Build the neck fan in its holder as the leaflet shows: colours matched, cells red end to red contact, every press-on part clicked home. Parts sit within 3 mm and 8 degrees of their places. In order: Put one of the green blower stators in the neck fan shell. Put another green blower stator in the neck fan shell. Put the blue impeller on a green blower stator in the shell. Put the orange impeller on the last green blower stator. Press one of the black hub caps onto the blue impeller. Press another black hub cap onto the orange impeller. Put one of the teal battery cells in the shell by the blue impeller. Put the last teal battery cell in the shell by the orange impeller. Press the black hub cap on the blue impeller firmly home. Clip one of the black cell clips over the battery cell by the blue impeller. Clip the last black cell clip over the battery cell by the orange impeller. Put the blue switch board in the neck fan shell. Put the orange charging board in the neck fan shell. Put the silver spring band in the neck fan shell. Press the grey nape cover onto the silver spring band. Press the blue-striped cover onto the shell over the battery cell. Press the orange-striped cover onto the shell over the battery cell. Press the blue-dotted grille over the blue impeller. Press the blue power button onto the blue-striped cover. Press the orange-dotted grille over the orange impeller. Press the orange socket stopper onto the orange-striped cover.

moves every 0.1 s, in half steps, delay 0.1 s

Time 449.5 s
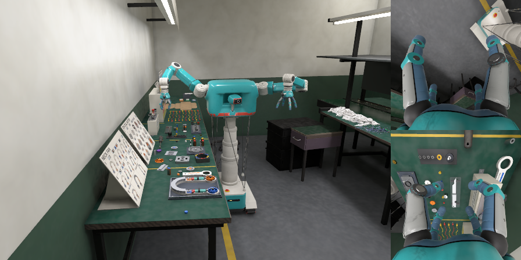C517 R433613793500600500424500565063t500462623i539500623m500538623r461500624e451539861 L671607750501600501400501494126t500573623i573500623m500427623r427500623e716575802

R478498502
R451498505
R425498507
R405498507
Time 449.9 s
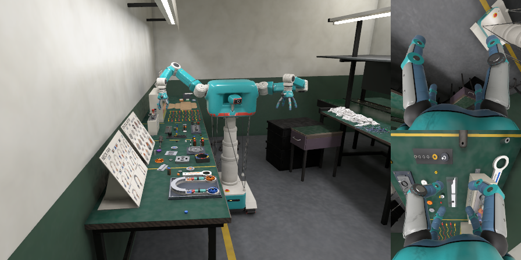C517 R424613793500600500424500565063t500462623i539500623m500538623r461500624e450540859 L671607750501600501400501494126t500573623i573500623m500427623r427500623e716575802

R395498508
R391498510
R393498510
R395498508
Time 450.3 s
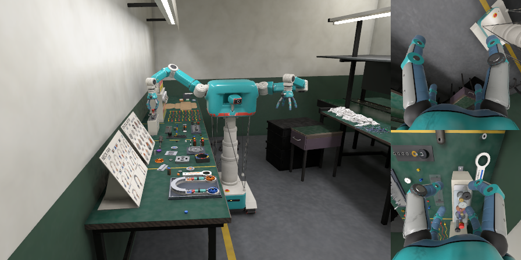C517 R401613795500600500424500565063t500462623i539500623m500538623r461500624e444543852 L671607750501600501400501494126t500573623i573500623m500427623r427500623e716575802

R395498508498500502500
R397506508
R415528508
R439552504
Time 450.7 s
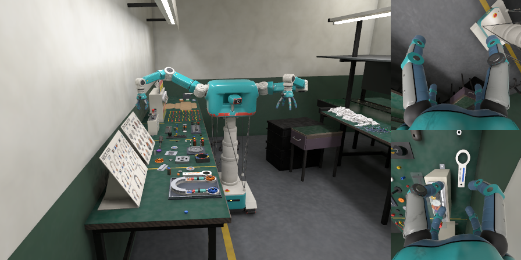C517 R379618797500600500424500565063t500462623i539500623m500538623r461500624e437550841 L671607750501600501400501494126t500573623i573500623m500427623r427500623e716575802

R468566503
R488574503
R498576502500502500500
R500578502
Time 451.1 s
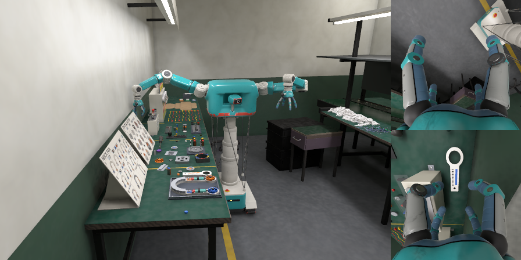C517 R376634797500600500425500566063t500462623i539500623m500538623r461500624e434555835 L672607750501600501400501494126t500573623i573500623m500427623r427500623e716575802

R500578500
R500578500
R500576502
R500574502
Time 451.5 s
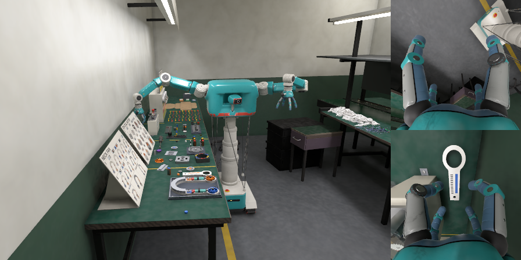C517 R376651797500600500424500565063t500462623i539500623m500538623r461500624e432560828 L671607750501600501400501494126t500573623i573500623m500427623r427500623e716575802

R500560502
R500542502
R500526502
R500514500
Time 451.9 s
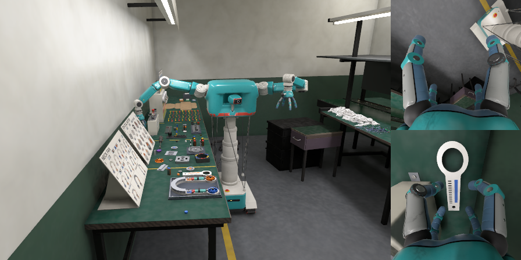C517 R376660798500600500424500565063t500462623i539500623m500538623r461500624e431565823 L671607750501600501400501494126t500573623i573500623m500427623r427500623e716575802

R500506500
R500502500
hold
R500498502
